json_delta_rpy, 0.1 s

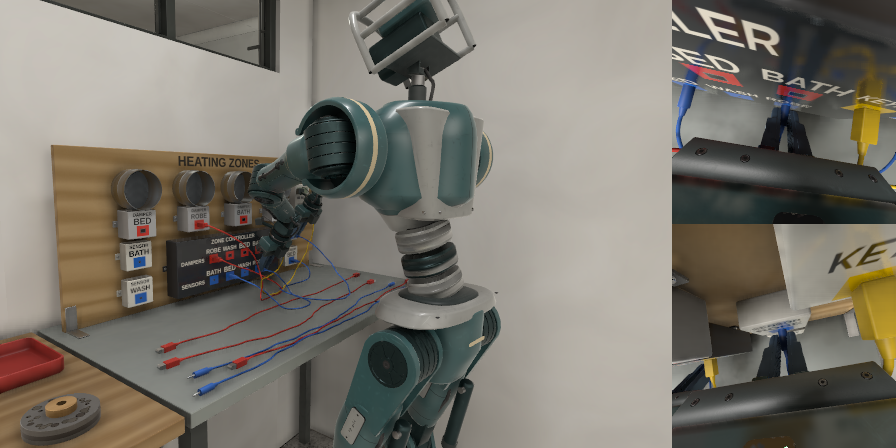R 691 -222 953, 52 11 -85, 19 -98 0, 11. L 635 -35 865, 53 10 -84, 18 -98 0, 11. Base. Camera -495 762 1188, 70 -70 -13, -71 -71 2

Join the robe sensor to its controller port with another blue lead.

{"right": {"grip": 0.00}, "left": {"grip": 0.00}}
